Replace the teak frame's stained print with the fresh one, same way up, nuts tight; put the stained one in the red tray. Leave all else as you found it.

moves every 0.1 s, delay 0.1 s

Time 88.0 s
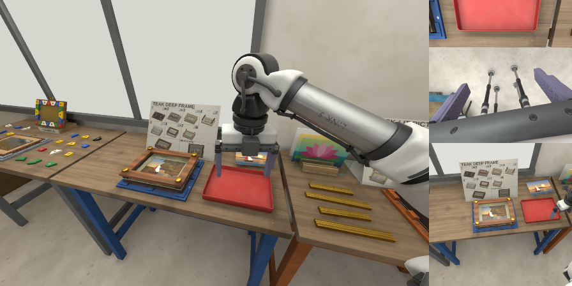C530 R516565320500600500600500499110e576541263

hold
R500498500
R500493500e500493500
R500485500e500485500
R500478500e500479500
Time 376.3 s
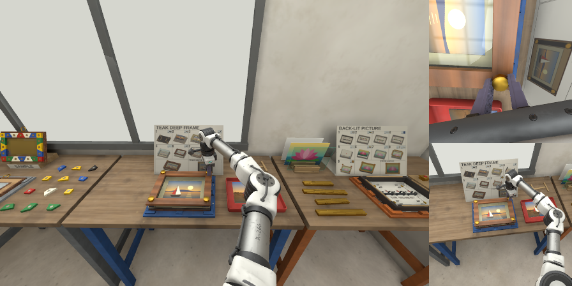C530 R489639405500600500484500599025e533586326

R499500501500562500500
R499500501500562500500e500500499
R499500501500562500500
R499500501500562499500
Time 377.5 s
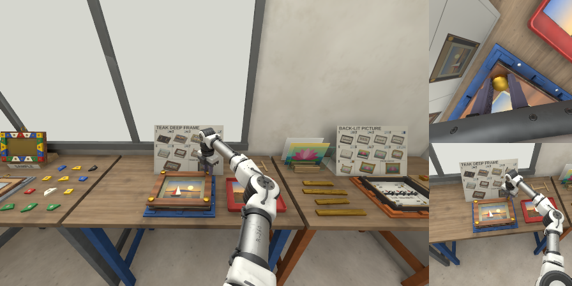C530 R489639405500600500564500424025e533588326

R500500501500561499500e499503499
R500500501500562499500
R500500501500558499500
R500500501500538500500e499502500
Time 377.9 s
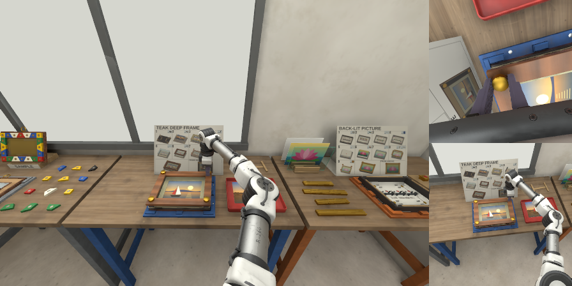C530 R489640405500600500484500401025e533590326

R500500501500516500500
hold
hold
R500500501500501500515
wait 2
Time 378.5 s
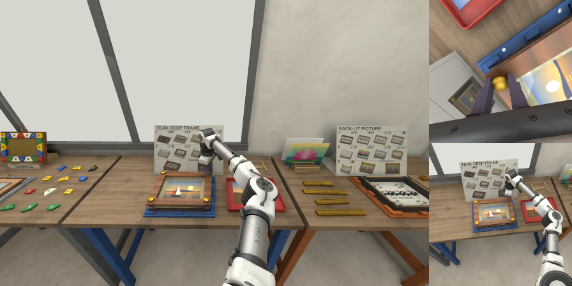C530 R489640405500600500462500407025e532591327

hold
hold
hold
R500497499500500500540
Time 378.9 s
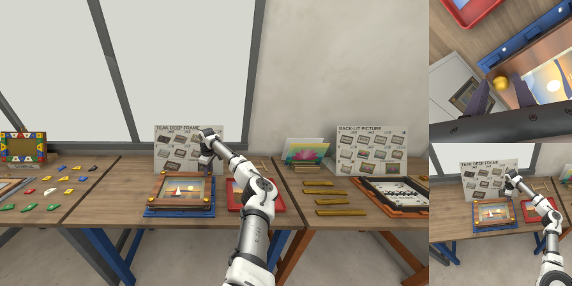C530 R489640405500600500462500408040e532591327

R500484500500500500540
R500470499500500500540
R500465491500500500540
R500470481500500500529e515487495
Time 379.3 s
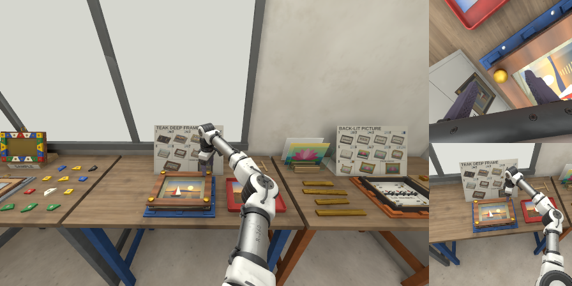C530 R489632405500600500462500408080e532588327

R500478466e528495487
R499486453e537494481
R499490445
R500492443
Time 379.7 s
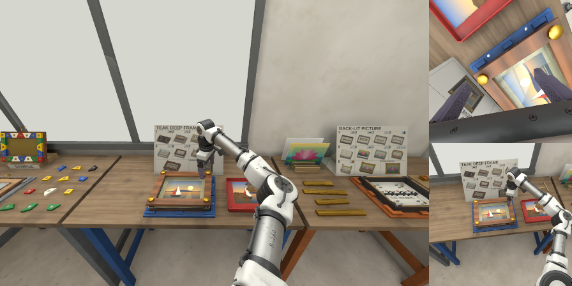C530 R489623390501600501462501408110e542584322

R499492443e538470472
R499492443e534458472
R500492448e528467474
R498494455499500501500e519461475
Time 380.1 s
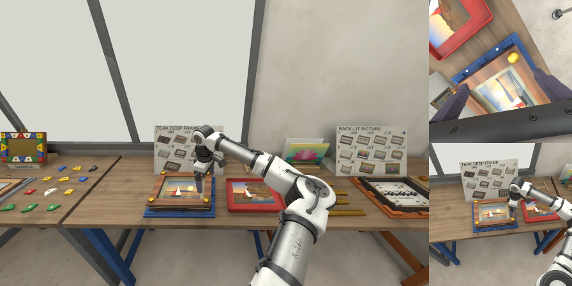C530 R489620367501600501462501408110e557575312

R499493458e511425467
R499492451e501405458
R500492452e494418458
R500495470e495454473
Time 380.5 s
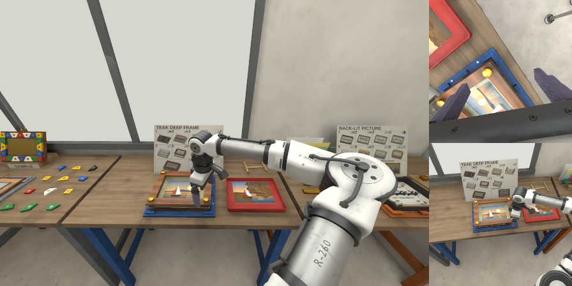C530 R488617347501600501462501408110e562550299

R500499490e498485490
hold
hold
hold
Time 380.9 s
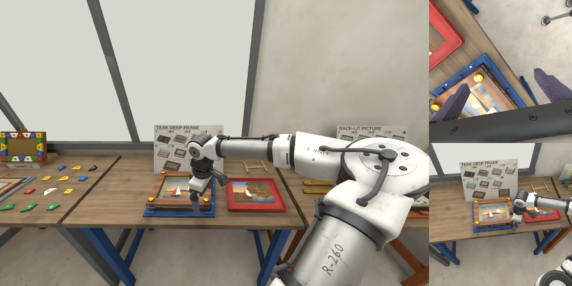C530 R488617342500600500462500408110e560538291

hold
hold
hold
hold
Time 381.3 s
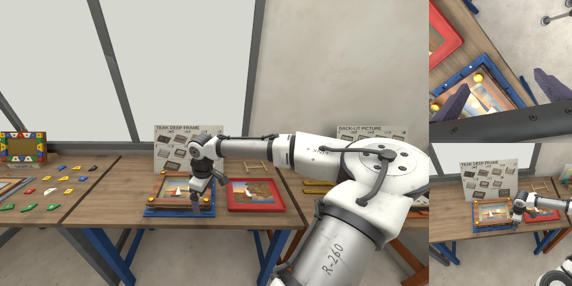C530 R488617342500600500462500408110e560538292

hold
hold
hold
hold
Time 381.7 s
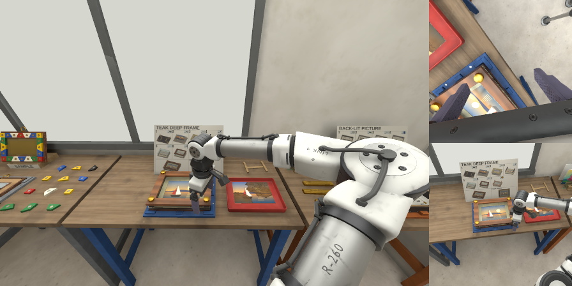C530 R488617343500600500462500408110e560538292

done
